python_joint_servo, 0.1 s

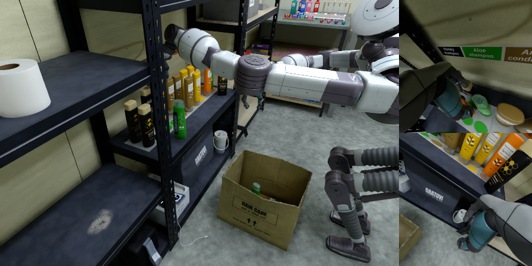R joints 98 58 -69 119 46 -76 61, 716 -225 579, -15 0 -99, 99 -1 -15, 51, tips 21 22 153, 30 93 155, 6 94 155. L joints 136 22 -85 48 62 -79 76, 1103 215 839, 5 -20 -98, -71 -70 11, 55, tips 21 -21 153, 30 -96 154, 6 -96 155. Torso joints 167. Base. Camera 350 1212 1339, 38 -74 -55, -89 -46 0
right.servo_j([1.711, 1.014, -1.203, 2.081, 0.805, -1.332, 1.066])
right.gripper.move(0.051)
right.move_thumb(0.021, 0.022, 0.153)
right.move_index(0.030, 0.093, 0.155)
right.move_middle(0.006, 0.094, 0.155)
left.servo_j([2.382, 0.376, -1.479, 0.833, 1.078, -1.383, 1.321])
left.gripper.move(0.055)
left.move_thumb(0.021, -0.021, 0.153)
left.move_index(0.030, -0.096, 0.154)
left.move_middle(0.006, -0.096, 0.155)
torso.move(0.167)
base.move(0.000, 0.000, 0.000)

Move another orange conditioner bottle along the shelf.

left.servo_j([2.391, 0.336, -1.487, 0.778, 1.049, -1.503, 1.521])
left.gripper.move(0.065)
left.move_thumb(0.021, -0.014, 0.153)
left.move_index(0.030, -0.102, 0.154)
left.move_middle(0.006, -0.102, 0.155)
